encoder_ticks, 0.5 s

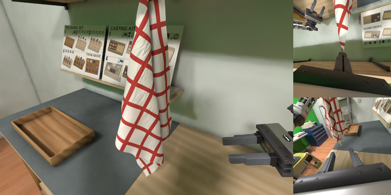R joints 72 47 -76 93 -31 61 -80, 434 -47 1032, -21 94 -28, 97 22 0, 44. L joints 142 54 -79 110 -76 78 -155, 385 141 1368, 76 -42 -50, 58 78 22, 2. Torso joints 397. Base. Head 24 27. Camera 124 37 1300, 81 36 -45, 41 -91 0
2868,2586,1182,3103,1694,2738,1142,44,3663,2665,1153,3304,1182,2930,284,2,397,0,0,2048,2320,2356

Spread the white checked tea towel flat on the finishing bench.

2874,2545,1187,3014,1706,2838,1103,44,3628,2665,1184,3298,1234,2892,209,3,397,0,0,2048,2320,2356
